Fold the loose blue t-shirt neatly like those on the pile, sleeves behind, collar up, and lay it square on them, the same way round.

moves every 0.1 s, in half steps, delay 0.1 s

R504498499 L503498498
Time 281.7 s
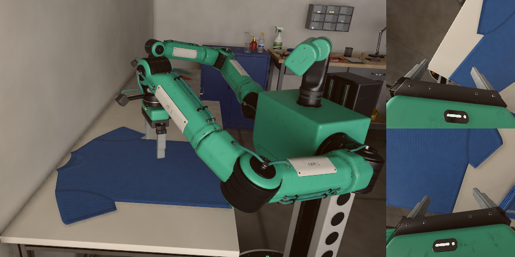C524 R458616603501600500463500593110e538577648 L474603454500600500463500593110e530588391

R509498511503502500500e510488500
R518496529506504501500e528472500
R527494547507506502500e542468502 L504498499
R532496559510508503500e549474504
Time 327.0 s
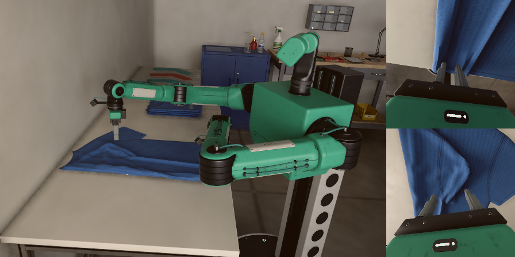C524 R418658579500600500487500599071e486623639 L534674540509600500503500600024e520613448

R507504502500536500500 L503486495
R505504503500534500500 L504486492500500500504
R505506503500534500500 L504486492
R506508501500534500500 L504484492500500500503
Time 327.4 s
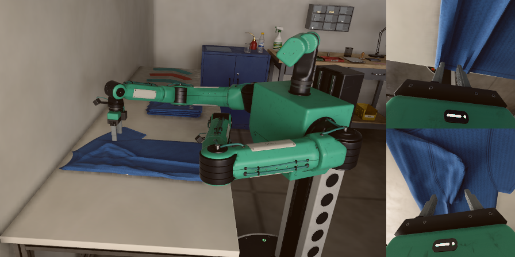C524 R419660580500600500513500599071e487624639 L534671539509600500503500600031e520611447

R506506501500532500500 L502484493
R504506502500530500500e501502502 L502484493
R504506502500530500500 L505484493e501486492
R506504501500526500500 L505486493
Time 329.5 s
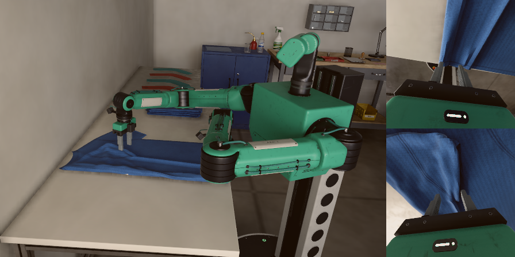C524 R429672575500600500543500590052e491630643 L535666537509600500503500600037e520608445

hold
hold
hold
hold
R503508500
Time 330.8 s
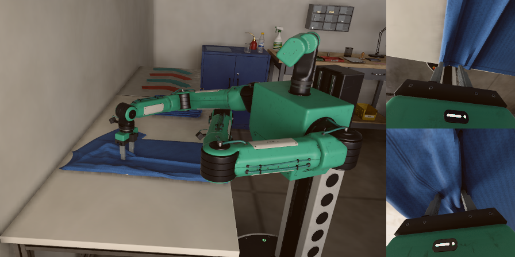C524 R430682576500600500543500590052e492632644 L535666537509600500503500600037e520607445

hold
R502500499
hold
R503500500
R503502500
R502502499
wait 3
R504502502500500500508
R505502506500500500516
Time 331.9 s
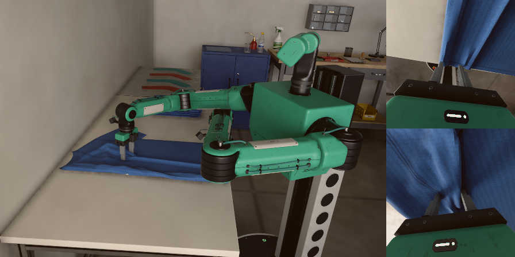C524 R430682576500600500543500590059e492633644 L535666537509600500503500600037e520607445

R507502509
R507502509500500500508
R506502508
R506502508500500500509
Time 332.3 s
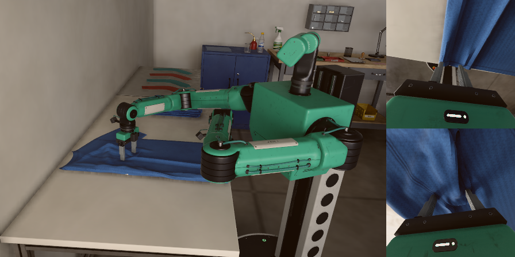C524 R431682577500600500543500590075e493632646 L535666537509600500503500600037e520608445

R507502509
R506502508500500500508
R505502509
R505502509
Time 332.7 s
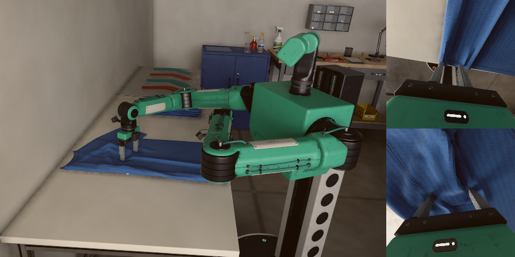C524 R432682579500600500543500590091e495632647 L535666537509600500503500600037e520608445

R505502506
hold
hold
hold
R504478502
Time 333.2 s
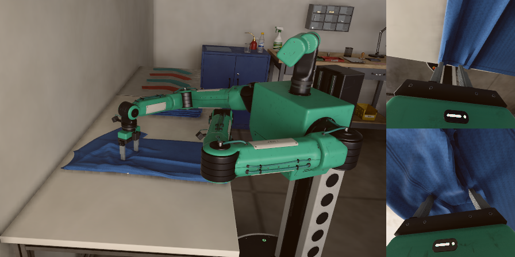C524 R432682580500600500543500590091e495632648 L535666537509600500503500600037e520607445

R501452502500500500493
R490436500501498504500
R478432497503494507493
R456434497503492507500
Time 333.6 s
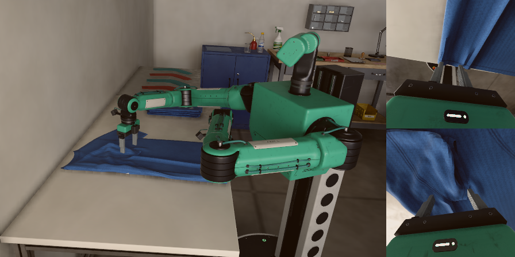C524 R429670580497600501541500591081e493628647 L535666537509600500503500600037e520607445

R436442497503494507496
R429454498503494507500
R436468497502496506500
R463482499502498503500
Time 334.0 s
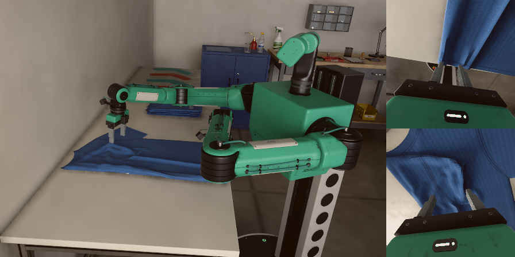C524 R415661580493600503537500593077e487625639 L535666537509600500503500600037e520607445

R489492499
hold
hold
R500512510499502498494
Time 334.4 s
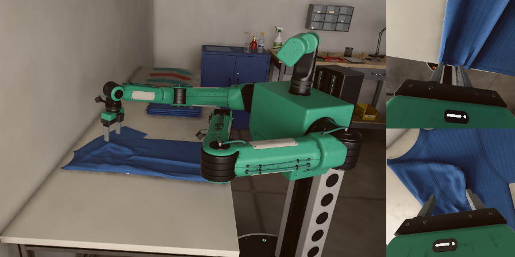C524 R413660580493600503537500593077e486625637 L535666537509600500503500600037e520607445

R496526521498504497485
R494538528497506493500e505506506
R492540529497508493494
R494536528497506493500
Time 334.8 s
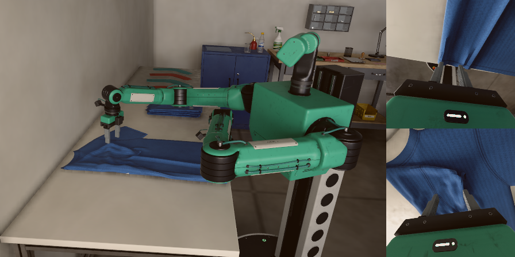C524 R411668586497600501541500591056e487626639 L535666537509600500503500600037e520608445

R495530522498504494500
R499516511
R502502503500502500500
hold
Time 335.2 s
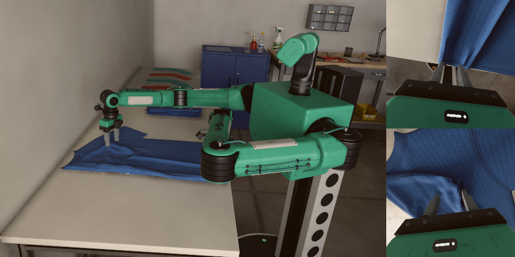C524 R410672589500600500543500590056e488627639 L535666537509600500503500600037e520608445

hold
R511502494
R520508489
R523514487
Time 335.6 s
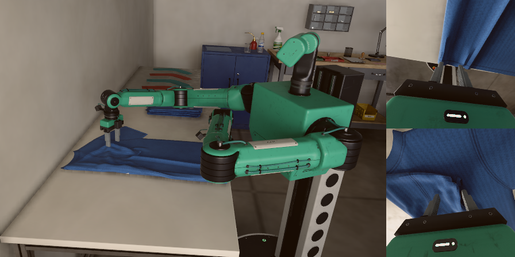C524 R412673588500600500543500590056e488628640 L535666537509600500503500600037e520608445

R521518488
R515524490
R508526491
R505526493
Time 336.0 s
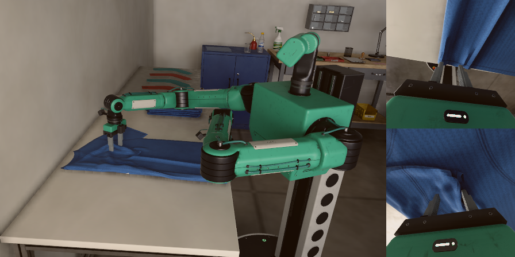C524 R415679586500600500543500590056e489631641 L535666537509600500503500600037e520608445

R503520498
R502510499
hold
hold
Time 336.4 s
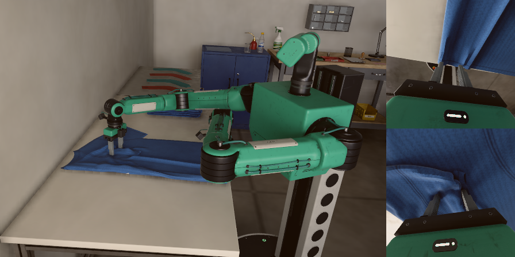C524 R415682586500600500543500590056e490632641 L535666537509600500503500600037e520608445

hold
R504498502500500500508
R507498505500500500516
R506498508
R507498509500500500508
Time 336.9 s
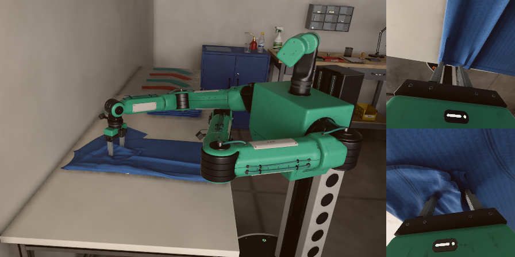C524 R416682586500600500543500590072e490632642 L535666537509600500503500600037e520608445

R507498509
R506496508500500500508
R505496506
R505498506500500500508
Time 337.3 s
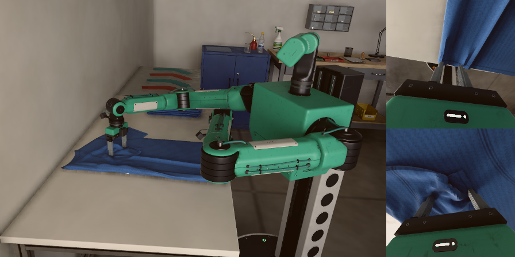C524 R417682588500600500543500590088e491631643 L535666537509600500503500600037e520608445

R506498508
R508496507
R505496503
hold
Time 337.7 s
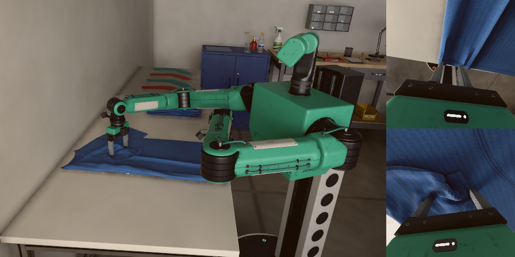C524 R418682590500600500543500590096e492631645 L535666537509600500503500600037e520608445

hold
R503472500
R502446499500496503496
R493432491502488509497
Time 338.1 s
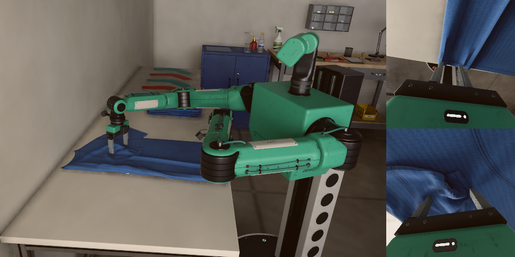C524 R417676590500600500542500591092e492629645 L535666537509600500503500600037e520608445

R481432477506478513500e482474484
R465434456505474516497
R452442443505474516495
R449456439504478515500
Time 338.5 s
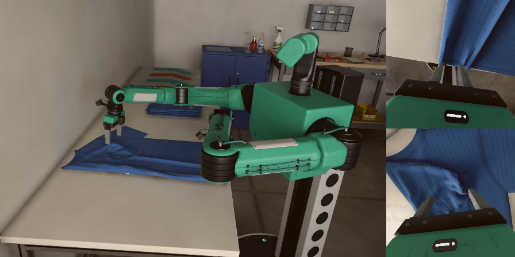C524 R410663582489599502525501597088e486625638 L535666537509600500503500600037e520608445

R454468442504482512500
R473482463
R493492488500496503500
hold
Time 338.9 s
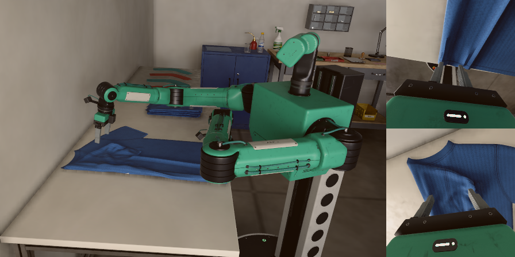C524 R403659574483599503516500599088e482623630 L535666537509600500503500600037e520608445

hold
R486500476501496504492 L503504498498500501503
R468506454502490509479 L504508492500500503506
R457514442502488509500 L504512489
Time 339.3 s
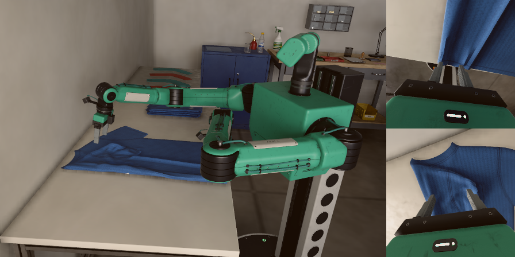C524 R399660569480598502512500599067e480624626 L535667537508600500503500600043e520608445

R452522443502486512489 L507514489501500502505
R456530448502486512500 L508514491500500503500
R461538457500490510494 L507514489500500503500
R469544468 L505512491500500503500
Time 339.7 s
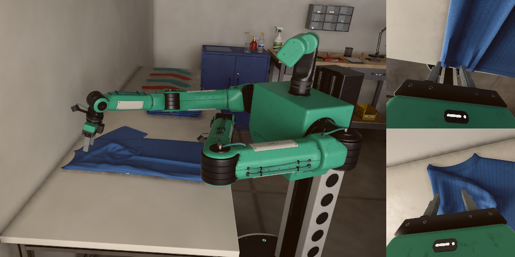C524 R389667558474596501503500600050e476626614 L536671535506600500503500600048e521609443

R478544476e493510462 L504510492
R490528487 L505506496
L504502499501500502503
hold
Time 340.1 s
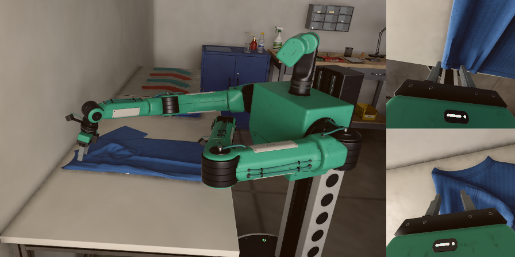C524 R386674555473596501503500600050e476627610 L536673534505600500503500600051e521610443

L502498499500500500500
L502498499
hold
hold
R502506499 L502506499
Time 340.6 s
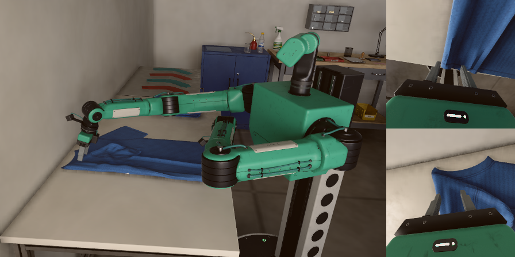C524 R386673555472596501503500600050e476627610 L536672534505600500503500600051e521610443

R499516498 L502514499500500500503
R499522498 L502520499
R499524498 L500524497
R500522500 L500522497
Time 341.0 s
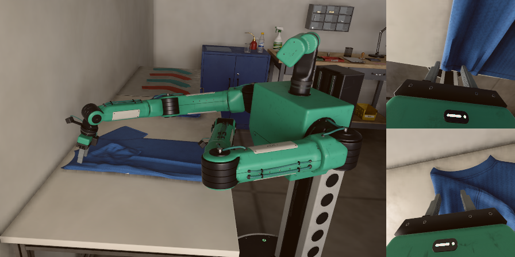C524 R385678555473596501503500600050e476629609 L536676534506600500503500600054e521613442

R500518500 L502518499
hold
L502502499
hold
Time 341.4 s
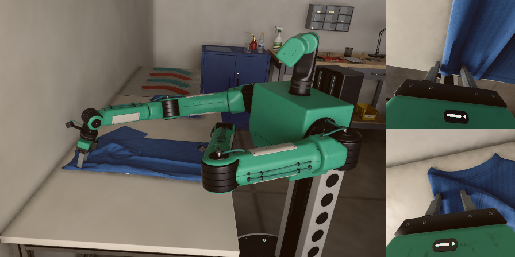C524 R385681555473596501503500600050e476630608 L536679533506600500503500600054e521614442

hold
R502500499 L502500499
hold
hold
L503500500
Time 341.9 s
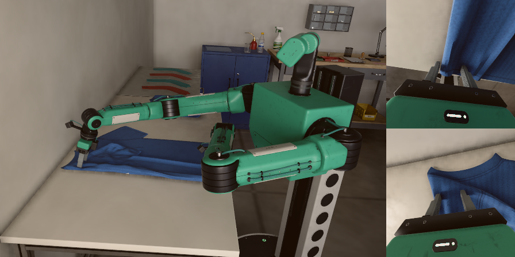C524 R385681555472596501503500600050e476630608 L536680533506600500503500600054e521614442

hold
R503500500 L502500499
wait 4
R502500499 L502502499
hold
hold
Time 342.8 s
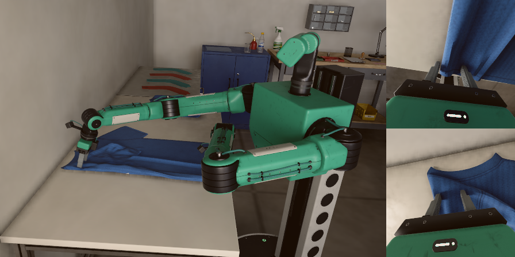C524 R385682555472596501503500600049e476631608 L536680533506600500503500600054e521614442

hold
R502498499 L502498499
R503496498500500500490 L502498499500500500493
R502496496500500500490 L502498496
R502496493500500500490 L502498493498500501490
R504496492 L504498492
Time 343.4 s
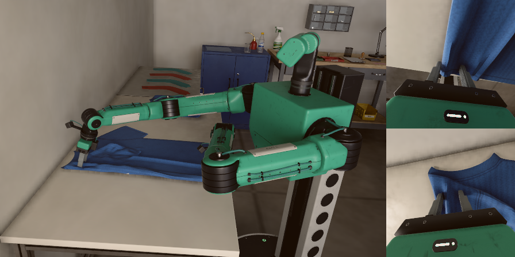C524 R384681555473596501503500600037e476630608 L536680533506600500503500600039e522614442

R504496492500500500492 L504500492500500500490
R502498493 L501500492500500500490
R501498492500500500493 L501498492500500500492
R503498490 L501498492
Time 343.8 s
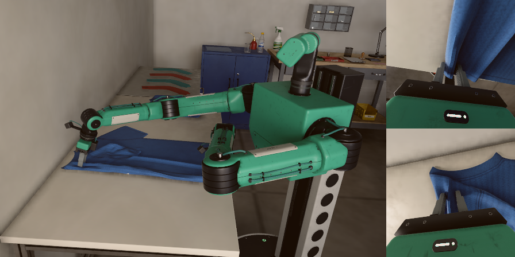C524 R385681553473596501503500600019e476630606 L536680531505600500503500600021e522614440

R504496492500500500493 L502500493500500500492
R502496493 L504500492
R502498493500500500495 L504498492500500500494
R502498493 L501498492
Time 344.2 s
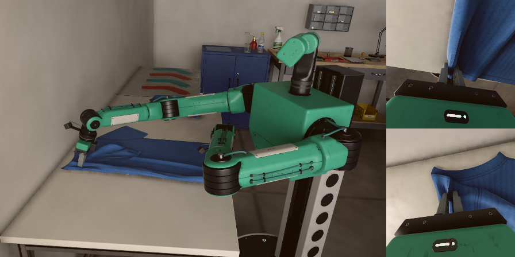C524 R384681552473596501503500600006e475630605 L536680530505600500503500600008e523614439

R502498493501500502495 L501500492
R502496493 L503500490
R504496492 L502500493
L502500496
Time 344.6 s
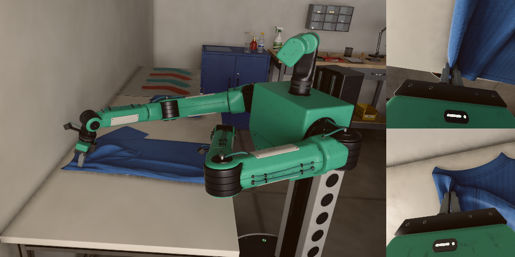C524 R384681551473596501503500600003e475630604 L536679528506600500503500600008e523614437

hold
R502498499
hold
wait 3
R502488493 L503490500
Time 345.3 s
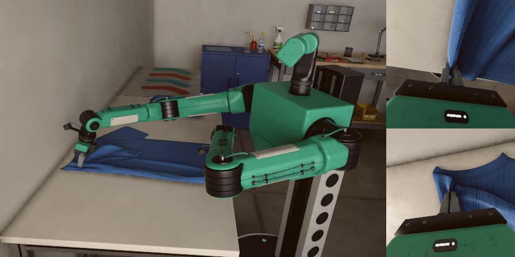C524 R384681550473596501503500600003e475630604 L536680528506600500503500600008e523614437

R503476488 L503480500
R504468486 L504474502
R506464488498500501500 L504470505
R505460491497500500500 L503464507
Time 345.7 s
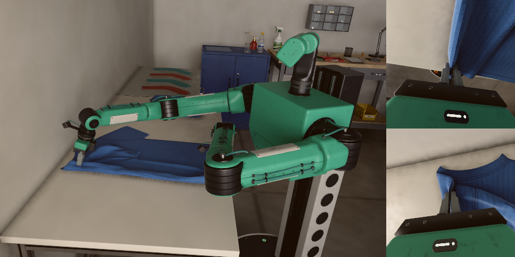C524 R384677548472596501503500600003e474628603 L536675529505600500503500600008e523611438

R503458495494502499500 L503458510499502498500
R503454498490502500500e498482507 L504454515499504496500
R504448502486502501500e498480517 L503452520501504494500
R505448503486504501500 L503452526501502494500
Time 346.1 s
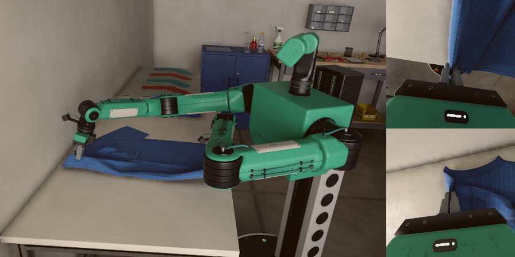C524 R385668547472596496504506600003e474624605 L536666531508600499505500600008e522606441

R505452506487504500500 L504452527499502496500
R503456510490502500500 L505458529
R502460516 L504462530
R505466522 L504466530
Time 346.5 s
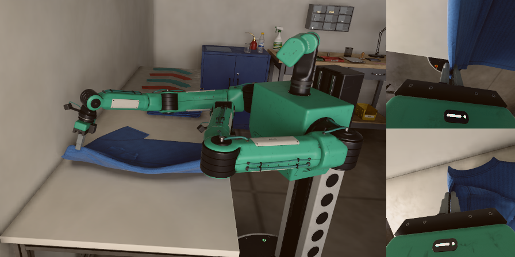C524 R385658549472595488506514599003e474622609 L536657538510599499506500600008e520602448

R505470522 L505472529
R505474522 L504476527
R503478520 L503480523
R504486512 L504488512
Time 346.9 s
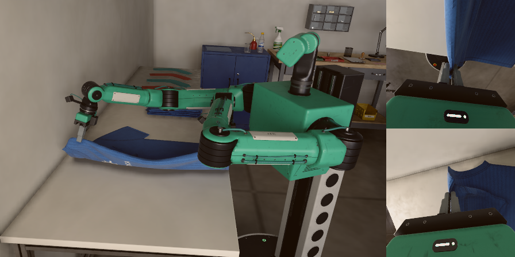C524 R385652554472595488506514599003e475620613 L537651544510599499506500600008e518599454

R504494502
hold
hold
hold
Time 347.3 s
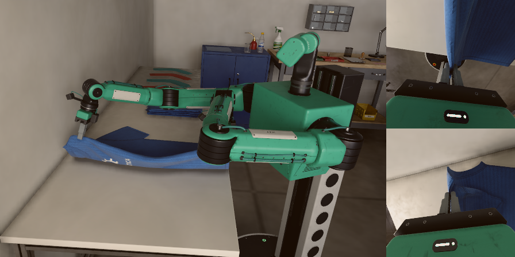C524 R385651555472595488506514599003e475620613 L537650545510599499506500600008e518598454

hold
hold
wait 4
R501496504 L505498506
R499494511 L507496512
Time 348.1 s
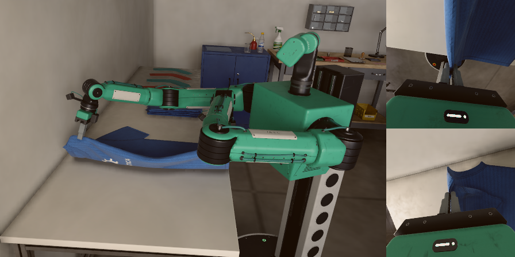C524 R385651555472595488506514599003e475620613 L537650546510599499506500600008e518599455

R497494515 L508496514
R497494512 L509496511
R499496506 L507496505
hold
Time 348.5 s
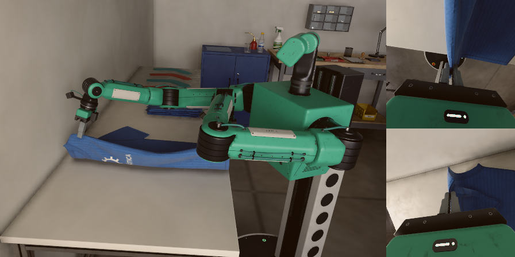C524 R384651558472595488506514599003e475620614 L538650548510599499506500600008e518598458

hold
hold
R503496500
hold
hold
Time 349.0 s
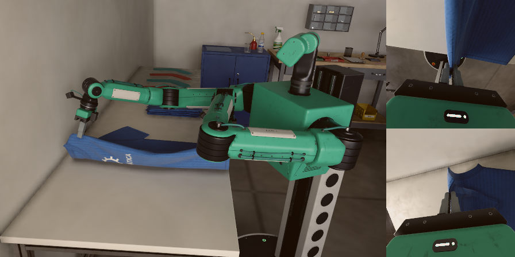C524 R384651558472595488506514599003e475620614 L538650548510599499506500600008e518598458

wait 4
R502488503494500502500 L502490503503502498500
R503480507488502504500 L503482507506502498500
R504474512485502507500 L503476510507500499500
R504470512481502508500 L503470510507500499500
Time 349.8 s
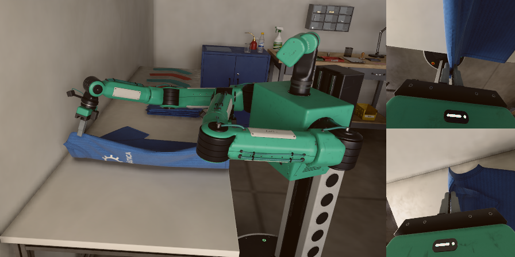C524 R384648559470594483507520598003e477620618 L538647550511599502507497600008e518598457

R504468515478502507500 L503466510507500497500
R502466516478502507500 L503466510509500495500
R503466513478502507500 L503468513509500498500
R503468513481502508500 L503470510509500498500
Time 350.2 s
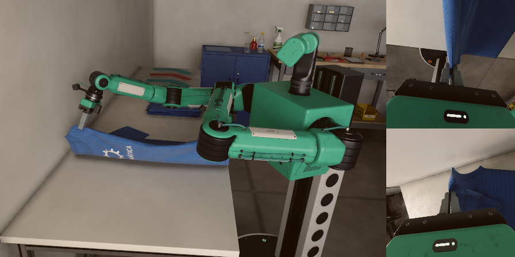C524 R384642562464588469507536593003e480622626 L538640552513599508506491599008e518597457

R503472510482500507500 L505474509507500497500
R503476507485500504500e509502518 L503478507506500498500
R502486503493500503500e504494512 L501486504
Re500500500 L503494500
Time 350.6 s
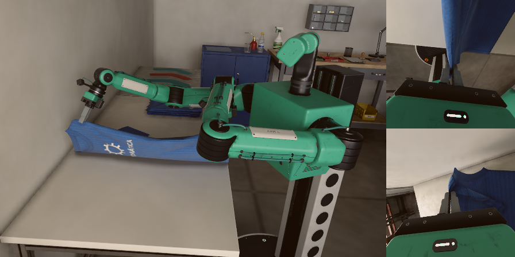C524 R384637565461582459506547588003e482622631 L538635554515598513506486599008e518597457

hold
R503498498
hold
hold
